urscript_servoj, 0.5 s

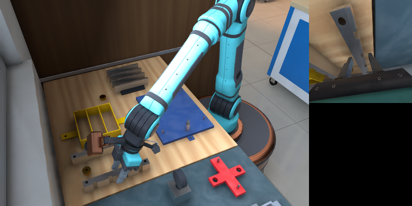R joints -6 10 106 -17 42 37, 805 37 34, 40 -15 -91, 36 93 0, 46. Camera 1054 467 765, -53 -54 -66, -71 70 0
servoj([-0.1071, 0.1667, 1.8567, -0.2904, 0.7399, 0.6520])
rq_move(148)

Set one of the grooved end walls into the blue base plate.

servoj([-0.1054, 0.1750, 1.8617, -0.2938, 0.7269, 0.6561])
rq_move(241)
